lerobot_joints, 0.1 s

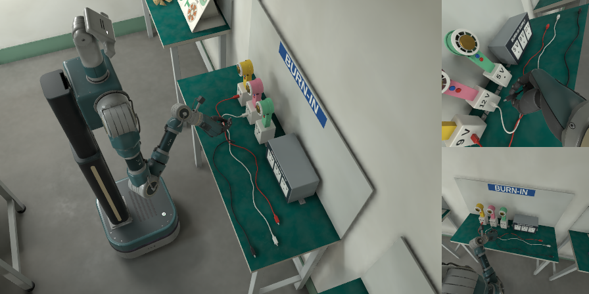R joints -2 15 -28 128 -33 -85 132, 491 -129 905, 81 27 -51, 17 -95 -25, 0, tips 9 38 123, 23 56 125, 6 45 62, -10 43 56, -22 41 51. Torso joints 711. Base. Camera 21 -1095 2396, 22 49 -84, 91 -42 0
{"j1.pos": -1.6, "j2.pos": 15.0, "j3.pos": -27.6, "j4.pos": 128.4, "j5.pos": -32.6, "j6.pos": -85.5, "j7.pos": 132.4, "grip.pos": 0, "thumb_x.pos": 9.4, "thumb_y.pos": 38.1, "thumb_z.pos": 122.5, "index_x.pos": 23.4, "index_y.pos": 55.7, "index_z.pos": 124.7, "middle_x.pos": 6.2, "middle_y.pos": 44.9, "middle_z.pos": 62.4, "ring_x.pos": -10.0, "ring_y.pos": 42.8, "ring_z.pos": 55.8, "little_x.pos": -21.6, "little_y.pos": 41.3, "little_z.pos": 51.0, "t1.pos": 711.2, "forward.pos": 0.0, "left.pos": 0.0, "turn_left.pos": 0.0}

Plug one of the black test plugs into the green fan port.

{"j1.pos": 2.6, "j2.pos": 12.1, "j3.pos": -21.9, "j4.pos": 124.1, "j5.pos": -28.0, "j6.pos": -92.2, "j7.pos": 131.3, "grip.pos": 0, "thumb_x.pos": 17.2, "thumb_y.pos": 55.7, "thumb_z.pos": 115.4, "index_x.pos": 19.8, "index_y.pos": 38.0, "index_z.pos": 116.1, "middle_x.pos": 6.2, "middle_y.pos": 44.9, "middle_z.pos": 62.3, "ring_x.pos": -10.1, "ring_y.pos": 43.2, "ring_z.pos": 55.6, "little_x.pos": -21.2, "little_y.pos": 41.3, "little_z.pos": 51.0, "t1.pos": 711.3, "forward.pos": 0.1, "left.pos": 0.0, "turn_left.pos": 0.0}
